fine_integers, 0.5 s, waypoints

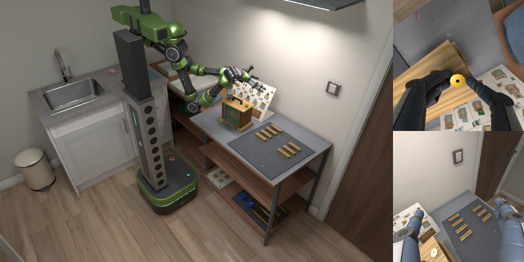R 472 -559 451, 71 -50 -50, -57 -82 0, 126, tips 0 -75 146, 12 74 147, -12 74 147. L 493 -261 210, 0 0 -100, 55 84 0, 27, tips 0 22 145, 12 -21 147, -12 -22 147. Base. Camera -762 -1573 1331, 45 63 -63, 79 -61 -4
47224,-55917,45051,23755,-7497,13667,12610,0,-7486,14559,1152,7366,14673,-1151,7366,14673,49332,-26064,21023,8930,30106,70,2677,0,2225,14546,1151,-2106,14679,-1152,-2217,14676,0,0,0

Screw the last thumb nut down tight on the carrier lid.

47210,-55882,45077,23742,-7490,13681,12610,0,-7483,14560,1151,7361,14675,-1152,7361,14675,49334,-26081,20906,16666,26636,4,379,0,1750,14555,1152,-1514,14690,-1152,-1398,14677,-4,-20,-1
